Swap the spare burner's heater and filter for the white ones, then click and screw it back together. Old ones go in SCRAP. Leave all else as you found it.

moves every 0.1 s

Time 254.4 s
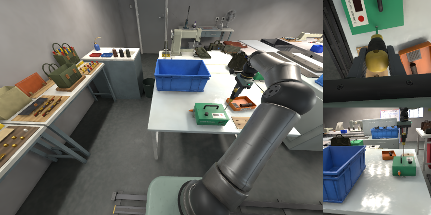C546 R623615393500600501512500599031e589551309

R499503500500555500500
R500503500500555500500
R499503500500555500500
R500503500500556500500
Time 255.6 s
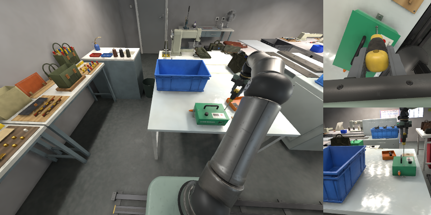C546 R622615392501600500543500410031e577548314

R499503501500556501500e495502506
R499503501499556500500
R499503501500555501500
R499503500500555501500
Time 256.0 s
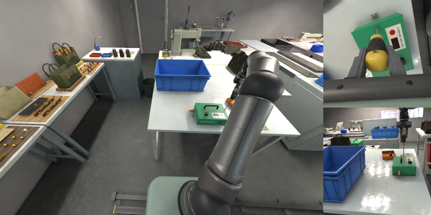C546 R622615393500600500472500404031e574549317

R499503500500555500500
R499503501500556500500
R500503501500556501500
R500503501500555501500
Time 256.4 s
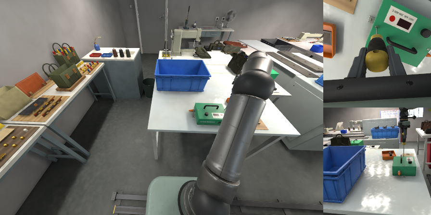C546 R622615393500600500406500465031e570549320

R500503501500552500500
R499503501500533500500
hold
hold
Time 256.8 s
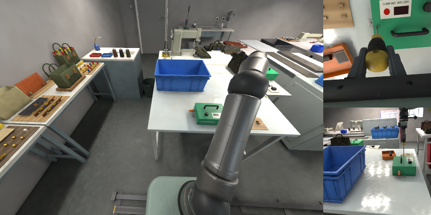C546 R622615393500600500400500502031e568550321

R500503500500501501500
hold
hold
R499500501
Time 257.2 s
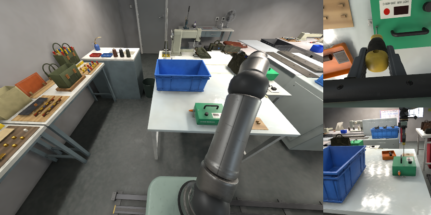C546 R623615393500600500400500503031e568550321

R499498501500496500500
R499497500500475500500
R499498499500453501500
R500499499500444501500
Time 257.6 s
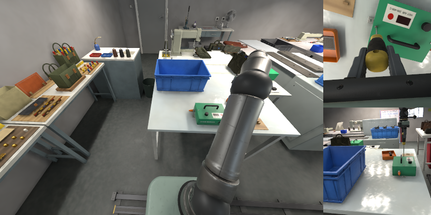C546 R622615393500600499410499456031e569550320

R500500499500442501500e511497492
R499500499500442500500
R500500500500441500500
R500500500500441501500
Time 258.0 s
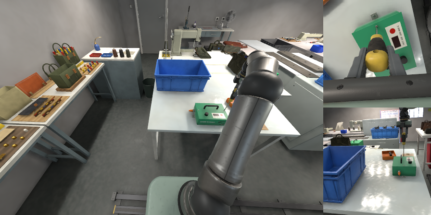C546 R622615393500600499478499403031e573549317

R501500499500441501500
R500500499500441500500
R500499499500441500500
R500500500500441500500
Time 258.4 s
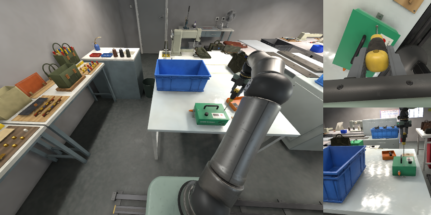C546 R622615392500600500562500422031e577548314

R501500500500441500500
R500500500500442500500e512502493
R501500500500442500500
R501500500500441500500
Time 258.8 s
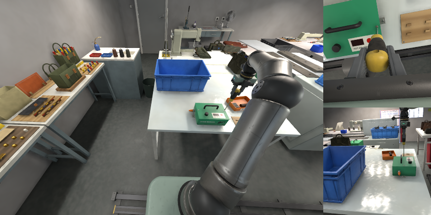C546 R623615392501600500600499500031e582549312

R500499501500441500500
R500499500500441500500
R501500500500441500500
R500501501500441500500
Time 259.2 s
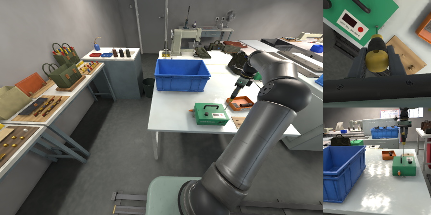C546 R623615393500600500563499578031e586550310

R500500501500441500500
R500500501500441500500
R500500500500445500500
R500503500500466500500
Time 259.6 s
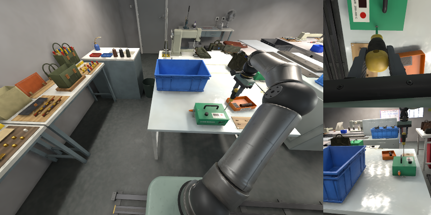C546 R623615393500600500485500599031e590552308

R499504500500492500500
R500504500500523500500e500500500
R500504500500548501500
R500503500500558501500
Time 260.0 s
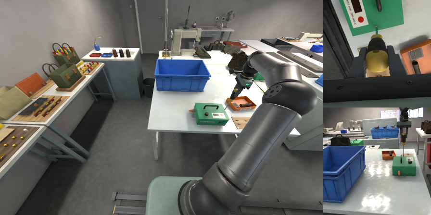C546 R623615393500600501517499599031e590552309

R499503500500560500500
R499503500500560500500
R500503500500560500500
R500503500500560500500
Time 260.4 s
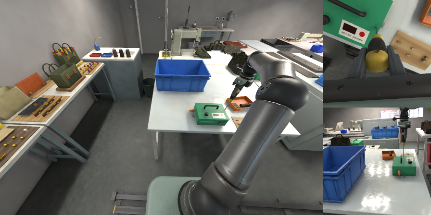C546 R623615393501600501587499549031e585550311

R499503500500561500500
R499503500500560500500
R499503500500560500500
R499503500500561501500
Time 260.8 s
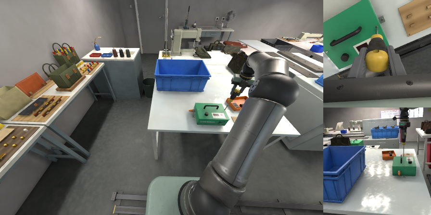C546 R623615393501600500592499462031e580548313

R499503500500560501500
R499503501500560501500
R499503501500560500500e494502506
R499503501500560500500
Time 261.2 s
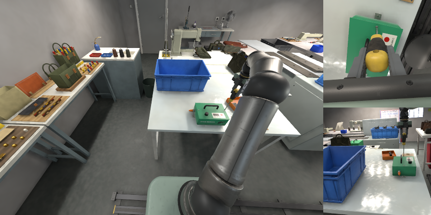C546 R622615393501600500517500401031e576548315

R499503500500560501500
R499503501500560501500
R499503501500560501500
R499503501500561501500
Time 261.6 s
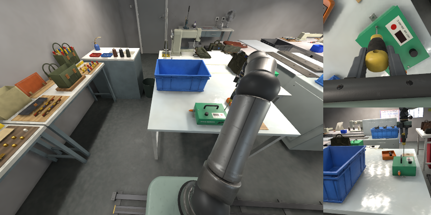C546 R622615393500600500433500425031e572549318

R499503501500561501500
R499503501500560500500
R499503501500556500500
R500503501500535501500
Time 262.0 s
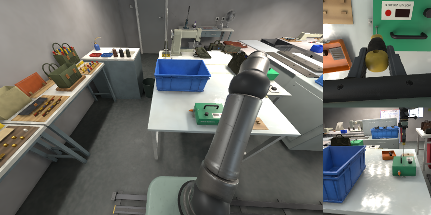C546 R622615393500600500400500498031e568550321

R500503501500513501500
hold
hold
R499500501
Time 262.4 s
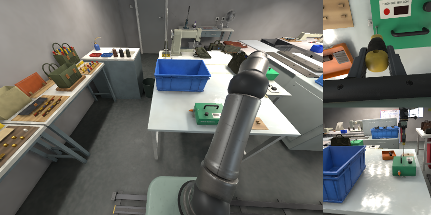C546 R622615393500600500400500503031e568550321

R499498500500497501500
R499497500500476501500
R499498500500453501500
R500499500500443501500
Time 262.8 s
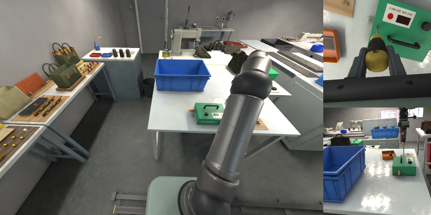C546 R622615393499600499410499457031e570550320

R500500499500442500500
R500500499501442500500
R500500499500441500500e511496491
R500500499500441500500
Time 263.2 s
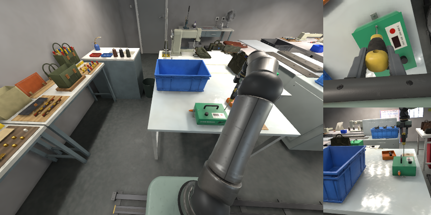C546 R622615393500600499477499403031e573549317

R500499499500441501500
R500499500500441501500
R501500500500441500500
R501500499500441500500
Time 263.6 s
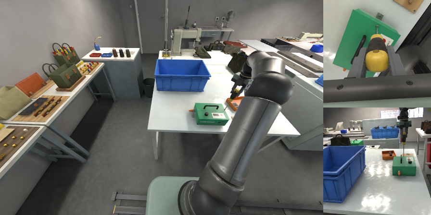C546 R622615392500600500562500421031e578549314

R500500499500441500500
R501500500500441500500
R500500500500441500500
R501500501500442500500
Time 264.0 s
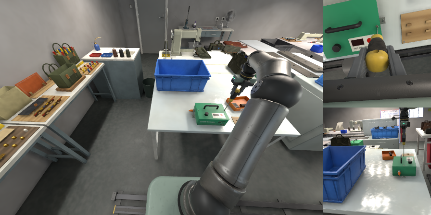C546 R622615392500600500599500488031e581549312

R501500501500441500500
R500500501500441500500
R500500500500441500500
R500500500500441500500e513505494
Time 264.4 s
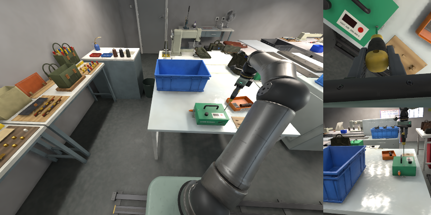C546 R623615393500600500563500578031e585550310

R500500501500441500500
R500500501500441500500
R499500501500445501500
R500502500500467501500
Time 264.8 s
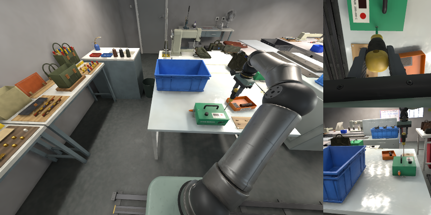C546 R623615393500600500486500599031e590552309

R500504500501492500500
R500504500501523500500
R500504500500548501500
R500503500500558500500
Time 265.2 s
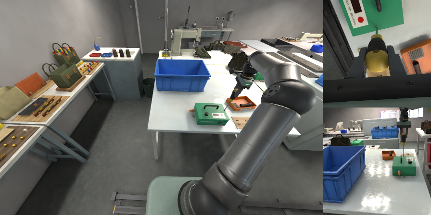C546 R623615393500600501529499596031e589551309

R499503500500559500500
R500503500500560500500
R499503500500560500500
R499503500500560500500
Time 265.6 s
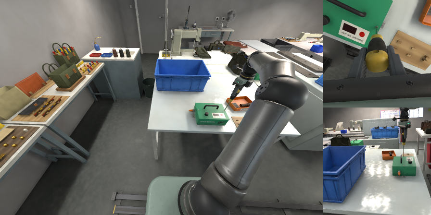C546 R623615393501600501592499538031e584549311

R499503500500560501500e493499504
R499503500500561501500
R499503500500561501500
R499503500500560500500
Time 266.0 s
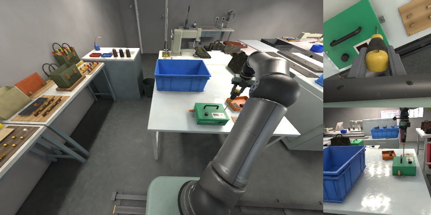C546 R623615392501600500587499451031e580548313

R499503500500560500500
R499503501500560501500
R499503501500560501500
R499503501500560501500
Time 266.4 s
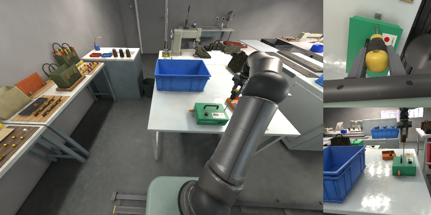C546 R622615393501600500516500401031e576548315

R499503501500560500500
R499503501500560501500
R499503501500560501500
R499503501500560501500
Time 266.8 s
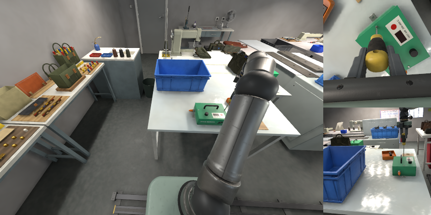C546 R622615393500600500433500426031e572549318

R499503501500560500500e494502506
R499503501500560501500
R500503501500556501500
R500503501500536501500
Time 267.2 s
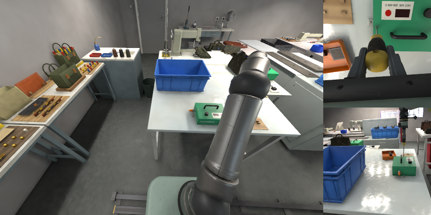C546 R622615393500600500400500498031e569550321

hold
R499503500500503500500
hold
hold
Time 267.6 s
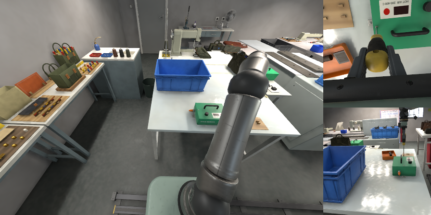C546 R622615393500600500400500503031e568550321

R500500501
R500498501500496501500
R500498500500476501500
R499498499501453501500
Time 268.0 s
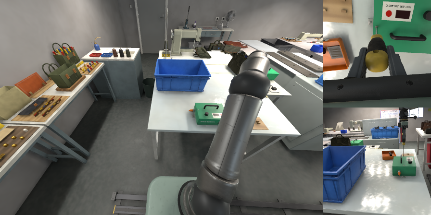C546 R622615393500600499401500488031e569550321

R499498499500443501500
R499499499500442501500
R500500500500441500500
R500500499500441500500
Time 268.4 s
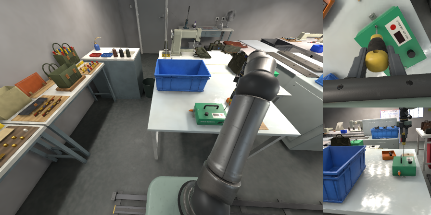C546 R622615393500600499456499410031e572549318

R500500499500442500500
R500500499500441500500
R500500500500441501500
R501500500500442501500
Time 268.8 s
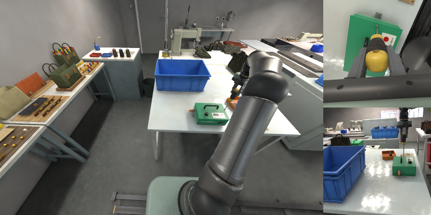C546 R622615393500600500542500409031e576549315

R501500499500441500500e512499492
R501500499500441500500
R501500500500441500500
R500500501500441500500
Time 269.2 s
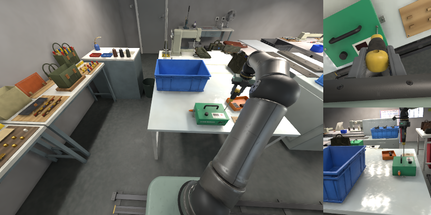C546 R623615392501600500597499477031e580549313

R500499500500441500500
R501500500500441500500
R500500501500441500500
R500500501500441500500
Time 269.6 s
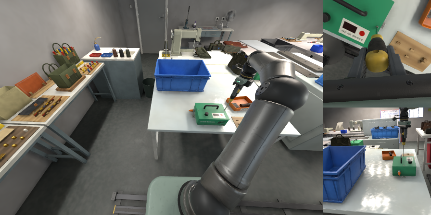C546 R623615393500600500579499562031e584550311

R501500500500441500500
R500500500500441500500
R499500501500442500500
R500500501500445500500e513506495
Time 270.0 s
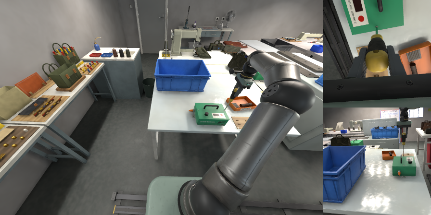C546 R623615393500600500512500599031e589551309

R500502501500466501500
R500504500500492501500
R499504500500521500500
R500504500500543500500
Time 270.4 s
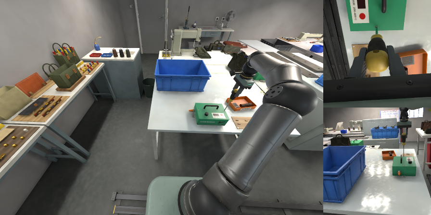C546 R623616393500600501505499600031e591552308

R500503500500552500500
R500503499500554500500
R499503499500554500500
R499503500500554500500
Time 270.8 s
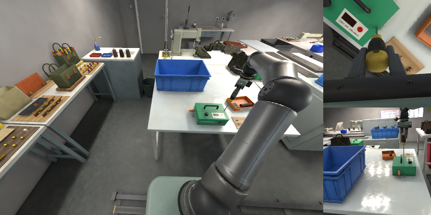C546 R623616393500600501568499573031e586550310

R499503500500554500500
R500503500500554501500
R500503500500555501500
R499502500500555500500
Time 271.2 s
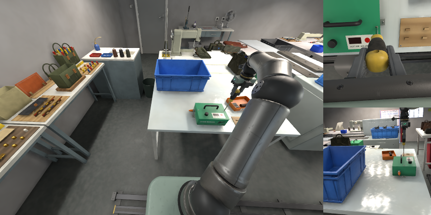C546 R623616393501600501600499491031e582549312

R498502500500554500500
R499502500500554501500
R499502500500554501500
R499502501499554501500e495502506
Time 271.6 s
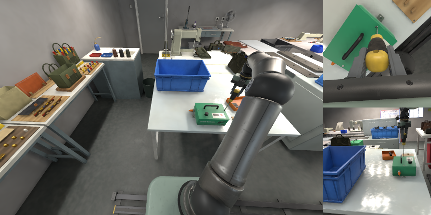C546 R622616392501600500563500422031e577548314

R499502501499555501500
R499502500500551501500
R499502500500532500500
R499502500500513500500
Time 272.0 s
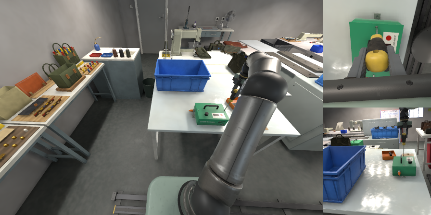C546 R622616393501600500512500401031e575548316

hold
hold
R500503501500522501500
R499503501500542501500
